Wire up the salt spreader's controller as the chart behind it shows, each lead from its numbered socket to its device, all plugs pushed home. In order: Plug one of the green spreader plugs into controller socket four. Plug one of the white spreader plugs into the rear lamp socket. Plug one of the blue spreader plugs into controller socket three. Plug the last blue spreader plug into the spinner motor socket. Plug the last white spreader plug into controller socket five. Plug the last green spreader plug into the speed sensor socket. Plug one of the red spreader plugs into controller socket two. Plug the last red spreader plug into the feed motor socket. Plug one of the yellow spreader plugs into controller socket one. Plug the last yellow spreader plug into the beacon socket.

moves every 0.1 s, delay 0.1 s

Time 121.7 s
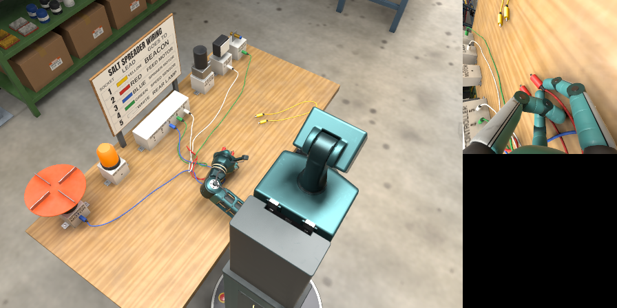C556 R499827468522569569478572434023t500529606i513507652m487508652e536817382

Ri503502502m498501502
Ri504502502m497502502
Rt500500499i488493495m513493495
Ri486492492m515491491
Ri488493493m512493492
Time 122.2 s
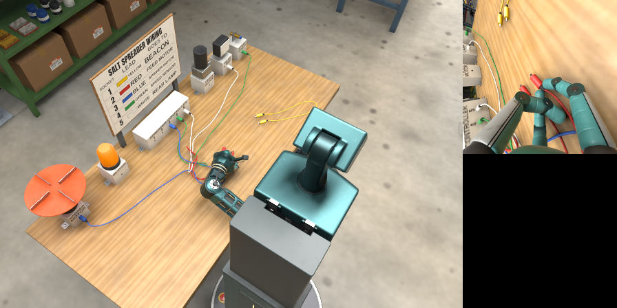C556 R499827467522569569478572434020t500529606i511506652m489506652e536817382

Ri491495495m510495493
Rt500500501i491496495m510495494
Ri492496496m510495494
Ri492496496m510495495
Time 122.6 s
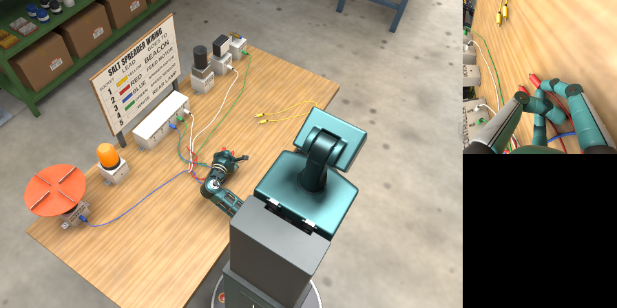C556 R499828468523569568478572434017t500529606i509505650m491505650e536817382

hold
hold
hold
R500496500
R500490500
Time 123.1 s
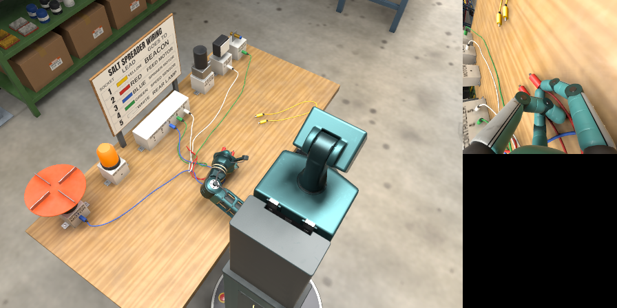C556 R499827467523570568478572434017t500529606i509505651m491505651e536817382

R497483501503498503500t500500499
R494480501507496505500
R490479501512491505500t500500501
R487481502517487503500t500500501
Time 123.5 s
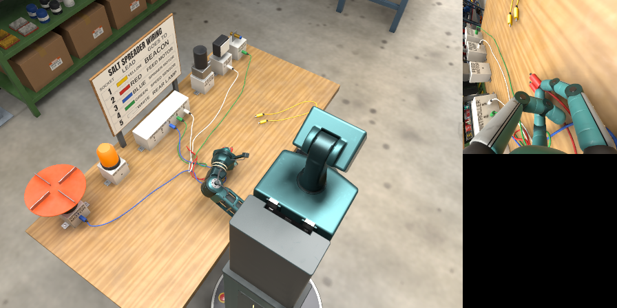C556 R497820468516565574478575438017t500530605i509505651m491505651e536817382

R483483504519483502500
R479485505518481501500t500499498
R477487506517479500500
R474490506516477499500
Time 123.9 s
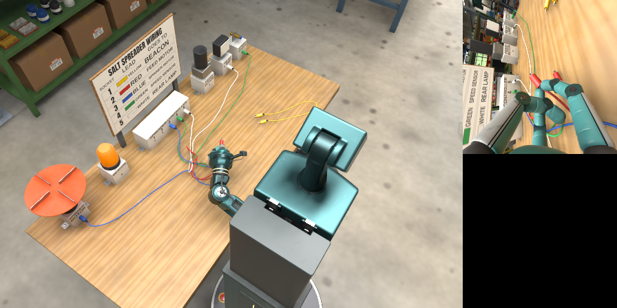C556 R489812470494544590490589456017t500529605i509505651m491505651e544819377

R472493507513476497500
R470495508510475496500
R468499510506475495500
R468502510502476493500
